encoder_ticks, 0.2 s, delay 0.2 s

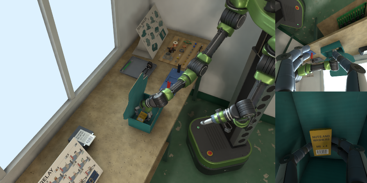R joints -30 44 43 -49 -66 -98, 727 45 829, 21 -3 -98, -78 60 -19, 46, tips 0 -30 145, 12 33 146, -12 33 146. L joints 41 12 142 44 -109 -163, 423 330 1085, 21 -48 -85, 96 26 9, 59, tips 0 38 146, 12 -37 146, -12 -38 147. Torso joints 597. Base. Camera 972 1053 2243, -14 -65 -75, -98 21 0
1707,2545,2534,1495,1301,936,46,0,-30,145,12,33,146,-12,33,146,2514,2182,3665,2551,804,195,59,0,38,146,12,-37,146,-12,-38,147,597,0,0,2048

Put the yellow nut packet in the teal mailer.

1707,2545,2534,1495,1301,935,60,0,-40,145,12,41,146,-12,40,147,2514,2182,3665,2551,804,195,59,0,39,146,12,-37,147,-12,-38,147,597,0,0,2048
